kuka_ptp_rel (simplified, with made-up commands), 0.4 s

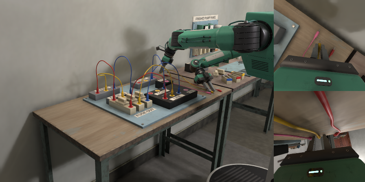R joints 67 17 -97 79 -58 92 -113, 416 -10 3, -81 11 -57, -14 -99 0, 25. L joints 81 2 -102 42 71 -70 -99, 819 62 47, 31 20 -93, 55 -84 1, 11. Torso joints 610. Base. Camera -567 1284 558, 76 -55 -34, -58 -81 2

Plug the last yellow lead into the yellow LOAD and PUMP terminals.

R: PTP_REL {A1 0.43, A2 0.17, A3 0.27, A4 0.65, A5 0.31, A6 0.17, A7 0.62}
R: GRIP(0.4)
L: PTP_REL {A1 0.51, A2 1.33, A3 0.01, A4 2.30, A5 -0.13, A6 -0.46, A7 0.83}
L: GRIP(0.0)
